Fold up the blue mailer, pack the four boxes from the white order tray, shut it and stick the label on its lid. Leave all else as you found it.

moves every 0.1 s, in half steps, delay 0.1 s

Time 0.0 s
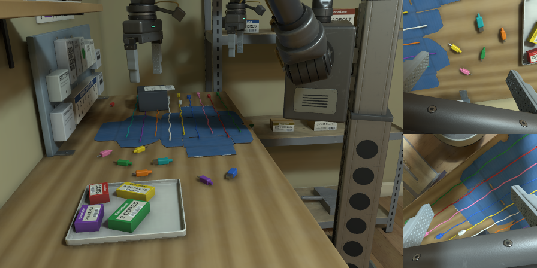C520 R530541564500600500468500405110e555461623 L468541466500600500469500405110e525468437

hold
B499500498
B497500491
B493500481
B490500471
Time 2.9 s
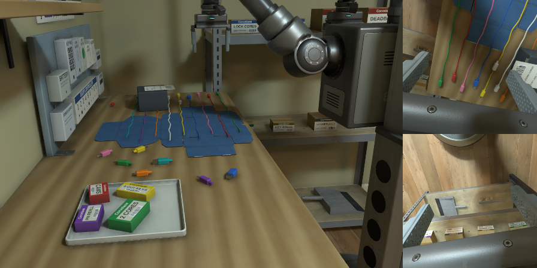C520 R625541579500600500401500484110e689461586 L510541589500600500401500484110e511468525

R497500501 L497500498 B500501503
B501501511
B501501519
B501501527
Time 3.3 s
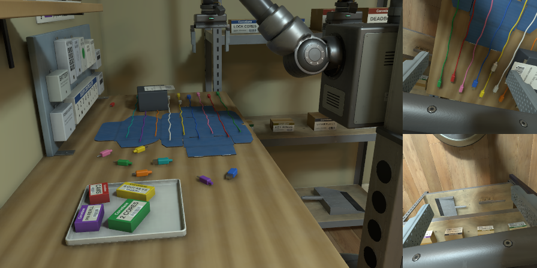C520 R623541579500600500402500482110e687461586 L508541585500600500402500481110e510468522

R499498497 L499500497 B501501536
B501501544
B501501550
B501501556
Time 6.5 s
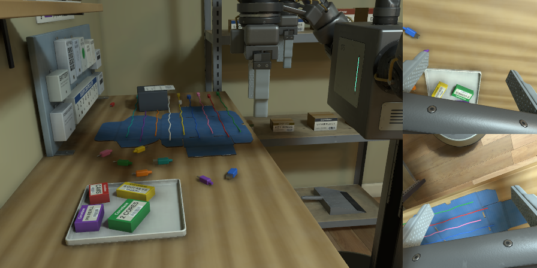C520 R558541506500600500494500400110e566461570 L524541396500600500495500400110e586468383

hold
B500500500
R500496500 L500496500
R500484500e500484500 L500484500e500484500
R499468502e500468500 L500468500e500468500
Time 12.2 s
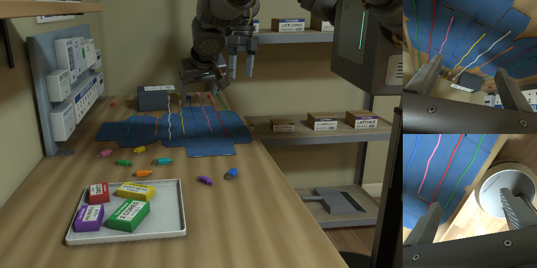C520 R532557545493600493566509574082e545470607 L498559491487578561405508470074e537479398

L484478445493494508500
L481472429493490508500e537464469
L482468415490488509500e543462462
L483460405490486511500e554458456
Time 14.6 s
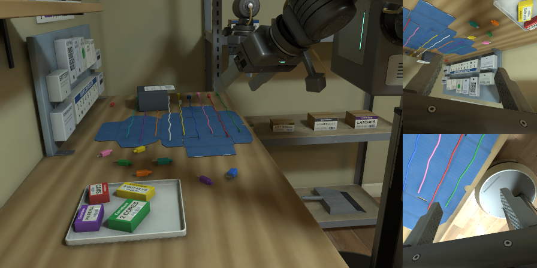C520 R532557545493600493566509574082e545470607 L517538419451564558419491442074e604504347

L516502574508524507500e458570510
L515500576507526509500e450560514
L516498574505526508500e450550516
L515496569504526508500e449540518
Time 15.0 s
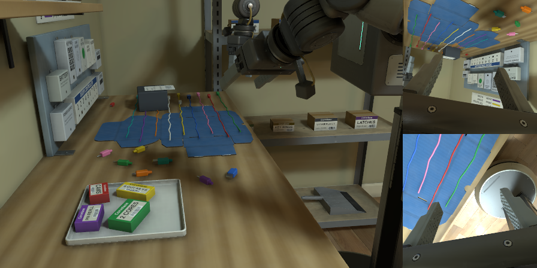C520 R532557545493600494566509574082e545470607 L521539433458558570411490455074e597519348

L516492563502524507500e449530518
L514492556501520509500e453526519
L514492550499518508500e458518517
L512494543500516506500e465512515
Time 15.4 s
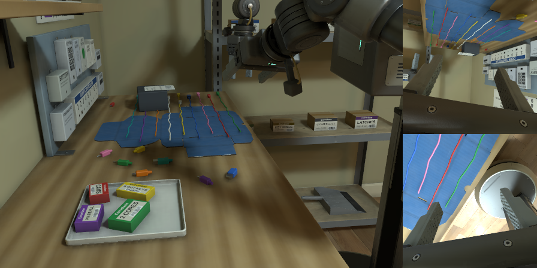C520 R532557545493600494566509574082e545470607 L524538446467554577406485471074e585526353

L510494531499514504500
L506496524499510504500
L505496515499506502500
hold
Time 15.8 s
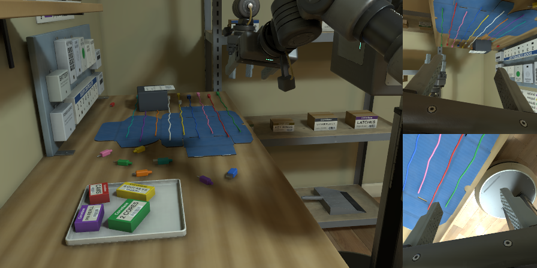C520 R532557545493600494566509574082e545470607 L526537453472554579404481479074e580528355

hold
hold
L500500500
hold
R499500502498504499468 L494504511498500499486
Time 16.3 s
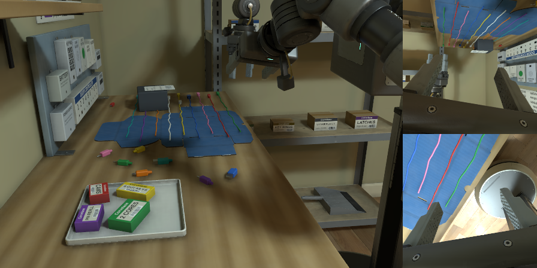C520 R532557545493600493566509574082e545470607 L526537453473554580404482480074e580528355

R496506505497516497500 L474520544487502495500
R492512510495528496500 L452536580474502489500e354496581
R488518515494534494500 L437544603467502486500e336456600
R488518517491536495500 L435546604465502485500e357426602
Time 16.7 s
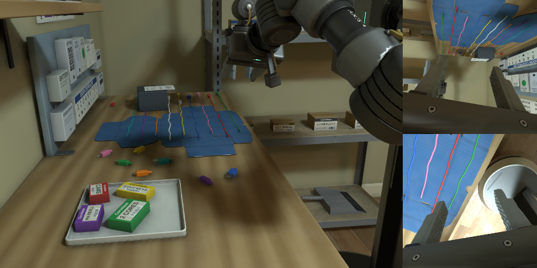C520 R531559546495600492577509563052e545472610 L518543465477566572403485483060e558526368

R493516514491536495500 L440546602464502487500e373412610
R496514511493536495500 L441546598464502487500e386402621
R494514511493536495500e506516525 L441546598464500487500e402396631
R489516513493536495500e506514524 L437544598465500485500e416394644
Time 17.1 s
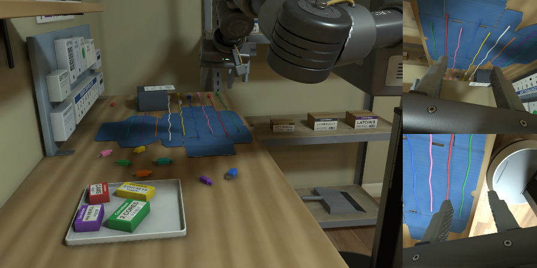C520 R530562549495599488589509544050e546476614 L508551483485581557401490488060e540513385

R488516515491536495500 L437544598467500486500e432410660
R491516514491536495500 L437544598466502488500e445426676
R491514512493536495500 L439544597466502488500e460442694
R492514510493532495500 L446538591470502489500e480448692
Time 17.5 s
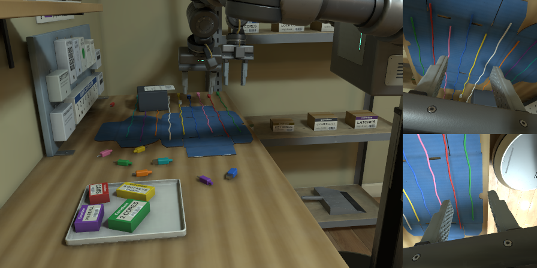C520 R527565551495599483598508517050e547480619 L495560504494594534400497491060e524493425

R495510507497522497500 L464524559481500493500e494470628
hold
hold
L502500494
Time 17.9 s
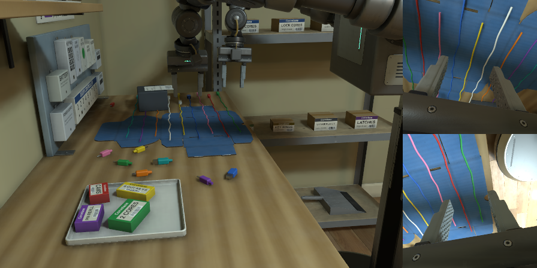C520 R527567553495598482600506508050e547481621 L490563512497597525400499491060e524489442

hold
hold
hold
R501500504 L501502504
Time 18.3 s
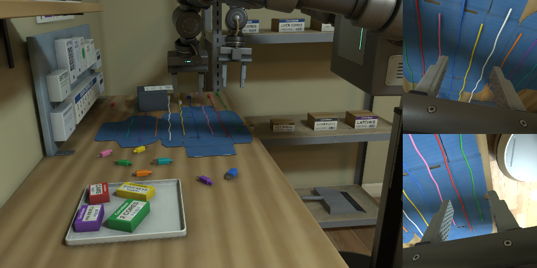C520 R527567553495598482599506508050e547481621 L490563512497597526400499491060e523489441

hold
L499500502
L499500502
R499500502
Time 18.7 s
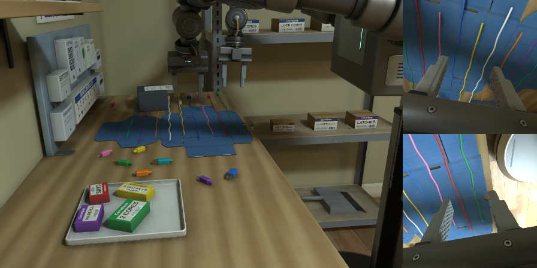C520 R527566553495598483599506508050e548481621 L490564513497597526400499491060e523489442

hold
R501504496 L501504504503500499482
R507524481506500500500 L501522526506500500500
R511544464512500502500 L503544550513500500465
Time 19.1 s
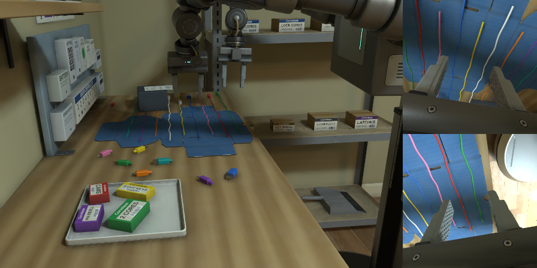C520 R527568552495599484599507508050e546482620 L490565514497596528400500491051e523491443

R512558455516500502500 L505558563516500502500
R511558453516500502500 L503560563518498502472
R512560455516500502500 L504558565518498502500
R512562462514500503500 L504560561518500502489
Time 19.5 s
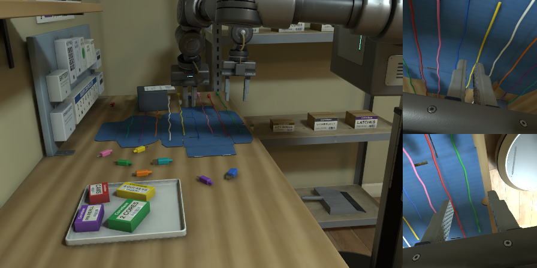C520 R529578544494600493599506509050e539485607 L491575525497593537400500491006e522499445

R509568476510500502500 L503572550515500501500
R505568487e481544463 L503582533510500502500
R499544496 L500576517
L501556504e502532505
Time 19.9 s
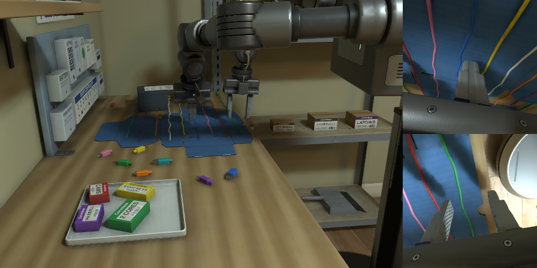C520 R530592540494600499599506509050e532495594 L492591534496589545400500491000e522515450

L500530500
R502498501 L504506501500500500510
L499502502500500500505
R500498500 L500502500
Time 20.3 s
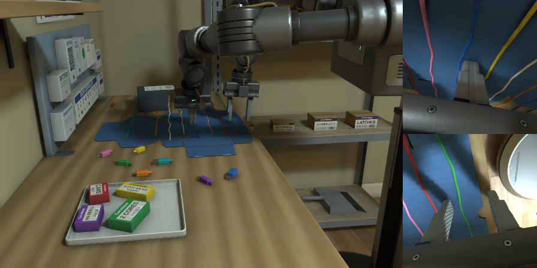C520 R530592539493600499599507509050e532495594 L492592534496589545400500491000e522515449

hold
hold
L503504499
L501510498
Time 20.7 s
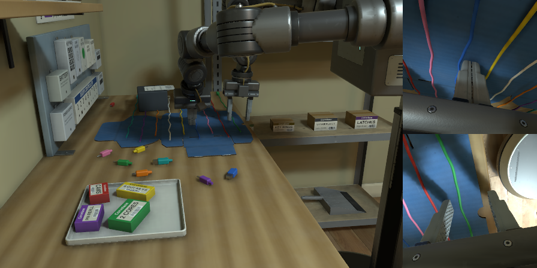C520 R530592539493600499599507509050e532495594 L492592534496589545400500491000e522515450

L501516498
L501520498
hold
hold
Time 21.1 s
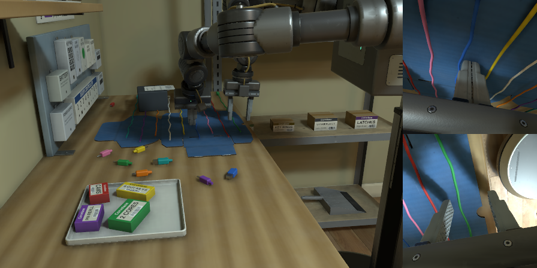C520 R531591539493600499599507509050e532495594 L492592534495589546400499491000e522516449

R494512500 L501522498
R492518499
R487516500
R485508501 L503522499
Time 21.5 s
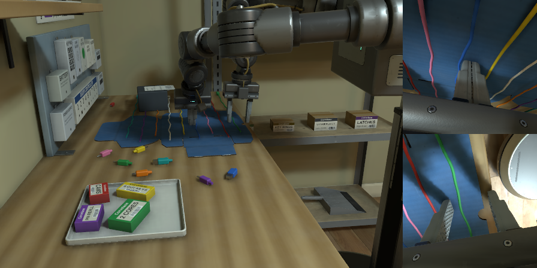C520 R530593539493600499599507509050e532496594 L492592534495589546400499491000e522516449

R478506501 L507522498
R473506499 L511522500
R475504499 L513522500
R479500499 L513524500
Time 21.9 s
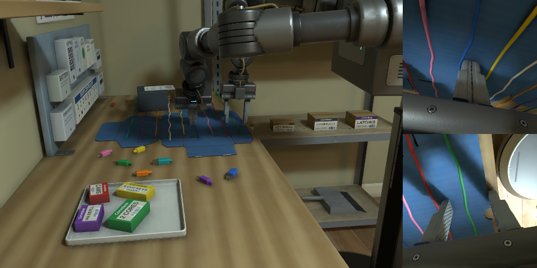C520 R528593539495600499599505509052e532497593 L492592534494589546401498490000e522516448

R479492499
R479484499
R477476500501502504506
R475472498
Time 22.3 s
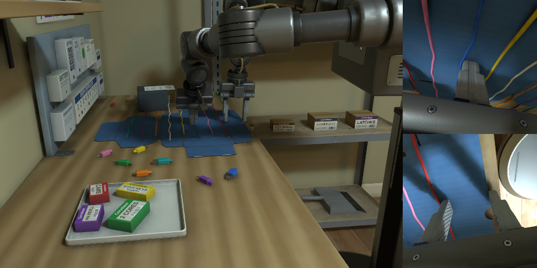C520 R527591539495600500599505509052e532495594 L493592534494589546401498490000e522516448

R475472498 L508524501
R477478498
R496496501498500506500 L506524500
R516516502 L502522501
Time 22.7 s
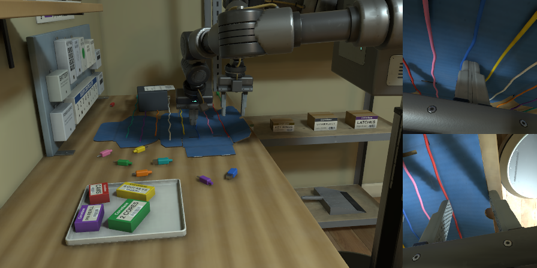C520 R526587539496600500599504509053e533492593 L493592534494589546401498490000e522516448

R523536502497500508500
R516542502499500508500 L500522500
R496530501499500508500 L503522499
R479508499499500508500e499500497
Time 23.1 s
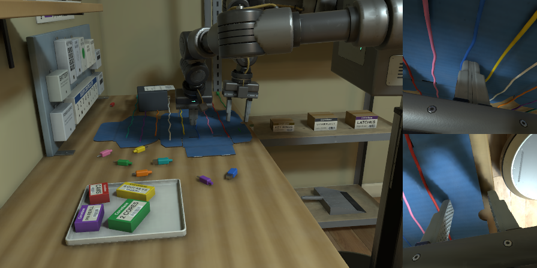C520 R529593539490599499599510509050e532496594 L493592534495589546400499490000e522516448

R475494499498500516500e501490498 L504522499
R477482500496500528500e502480494
R481468500496500535500 L504522499499502497500
R477456500497502533500
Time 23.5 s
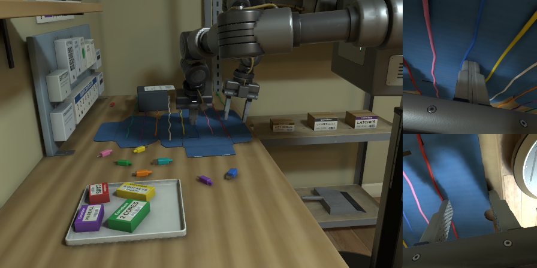C520 R527590539476597498596525509052e532494592 L493592534494589546400499490000e522516448

R471458498498502523500
R463462497
R455468496499500508500
R448472496498500512492 L504524501
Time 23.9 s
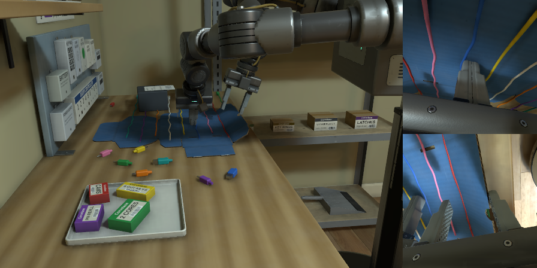C520 R523583539467594497594533509052e533489592 L493592534494589546400498491000e522516448

R448478496497500514500
R450482497499500515488
R450490497499502515500
R450498497498500516494
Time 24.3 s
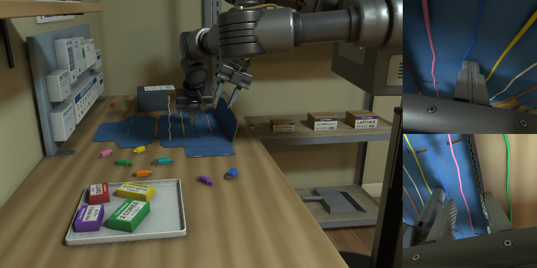C520 R515579538460591496591540509040e534487593 L493592534495589546400499491000e522516448

R450510497498500518500
R452518498498500518495e495520492
R456530499498502518500
R460536498498500518494
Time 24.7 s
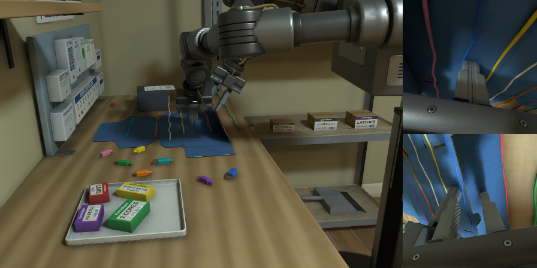C520 R507580537450586495586550508030e533489592 L493592534495589546400499491000e522516448

R470542500498500518500
R478534501498500516510
R497496503501500498500 L502520501
R518452504504500478520 L499518502
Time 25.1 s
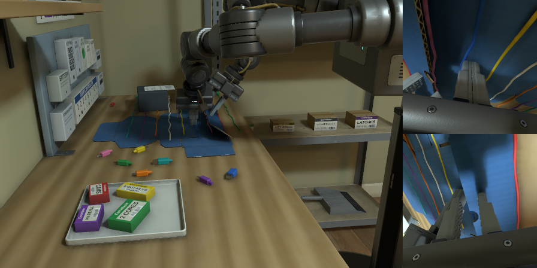C520 R503584537440580494580560507023e532495591 L493592534494589546400498491000e522516448

R550424508503500467500 L496516501
R574416512503500469500e531392507 L494508500
R560448528502500477500e532414522 L494472498
R527482544499500485500e528456546 L498432495498498499508
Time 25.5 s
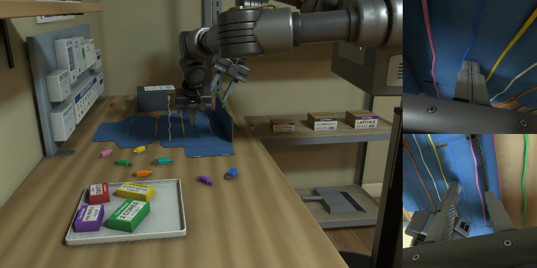C520 R514569539457590496590543508043e537477594 L493591534496589545400500491000e522515449

R506504553497498490500 L515412476492498504500
R505506557496498492500 L539424457486498510515
R508506556496498494500 L560452434480498514500
R506504553496498494500 L568470418477498515508e504448448
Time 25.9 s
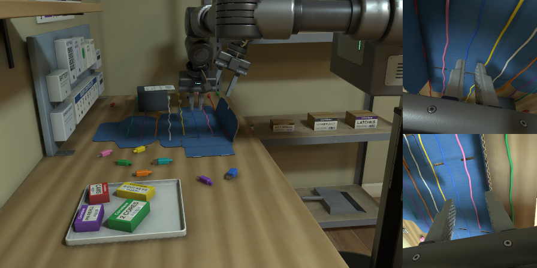C520 R516570550462592493592538508043e542478608 L498576526490592538401494490015e521503441

R504506553496498494500 L570484411475498516500
R502508554496498492497 L570486411475496516508
R504508554496498492500 L571484415475496516500e512432485
R504506554496498494500 L572482413475496516509e518408498
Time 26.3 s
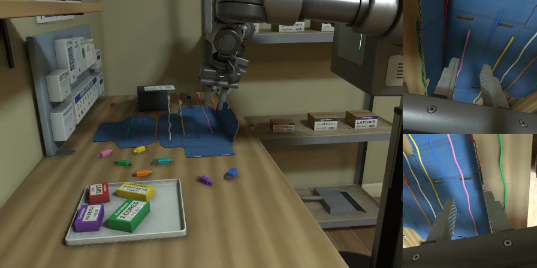C520 R516571560467594490594534509040e548481622 L512573509478595523403480489031e523493435

R506506555496498494500 L572482411473498516500e526388518
R505506551496498494500 L568484416476496515500e529396532
R503504533 L546490444482498508500e522432527
Le512470515
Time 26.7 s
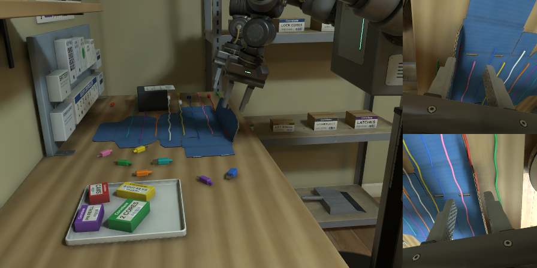C520 R517572569470595487595531509040e554484631 L523569495469594510405470491040e527477437

hold
hold
hold
hold
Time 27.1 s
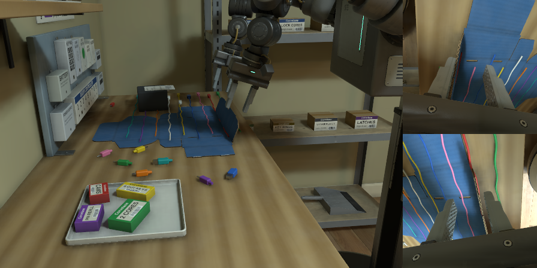C520 R517572569470595487595531509040e556484633 L524569493469595508405469492040e528474439

L502500501
R501500498 L503500497
R501500496 L504500495
hold
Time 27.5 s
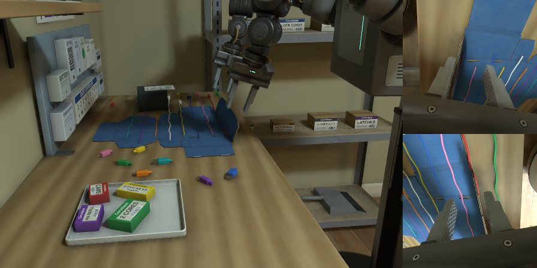C520 R517572569470595487595531509040e556484632 L525569493469595508405469492040e528474439

hold
hold
R497524501499500502500 L497530501499498502500
R493550502498500506500 L497560503500498506500
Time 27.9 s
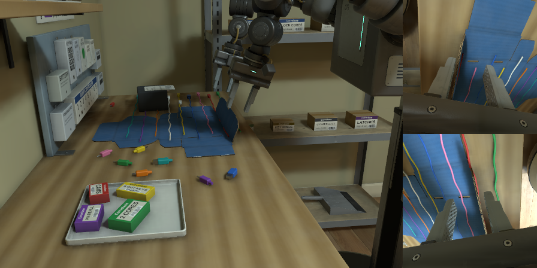C520 R517572569470595487595531509040e556484632 L525569493469595508405469492040e528473439

R492568505499498508500e491550507 L496582505499498508500
R489562507499498508483e494544506 L495574507499498508483
R494538504 L496548505
hold
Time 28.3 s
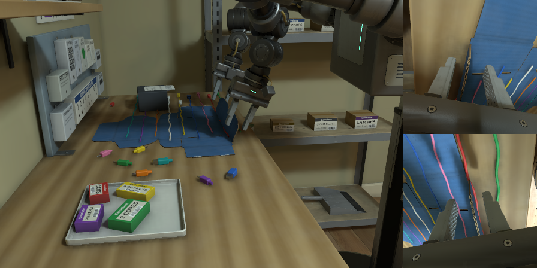C520 R516584570466593486593535510029e554492633 L524584494464593506407465490037e525484445

hold
R501498496500500500485 L503498497500500500485
R500500500
L500500500
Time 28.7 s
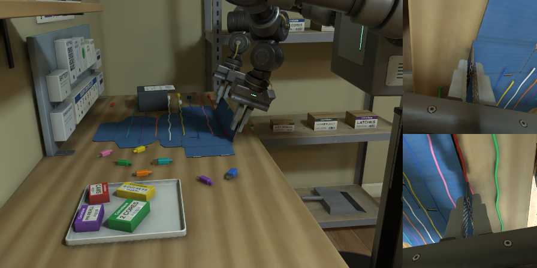C520 R516585570466593486593536510006e554494634 L524585494464593506407464490006e524487446

hold
R499498497502496501500 L497500501498506499500
R486494493517470495500 L485496501486530493500
R470492489531442490500 L468492501472558484500
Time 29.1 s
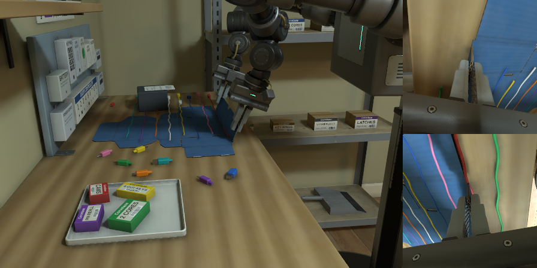C520 R515585570467594487592534517006e553493632 L523585494465594506406466498006e524487445

R459490483539422486500 L456490503465576479500e503484486
R459492479538416488500 L457492508468582478500e505480504
R465496474534414489500 L460494516471586481500
R469498474531414492500e464474423 L464496523474588484497
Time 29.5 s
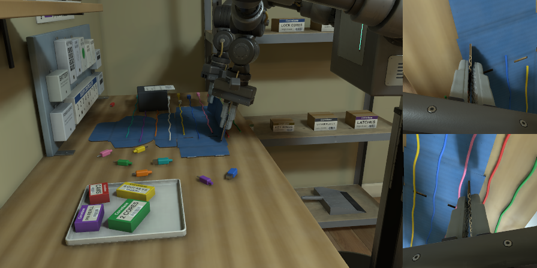C520 R507583566480598497570516569006e544487618 L515583495480598499416484552007e525484445

R475500470525412496500e471478432 L467500526477590492500
R481500465520410503500e480482448 L472500530480590497500
R488502462516410510500e488490468 L480500531481590506500
R495500462512412515500e495492483 L485502535484590514505
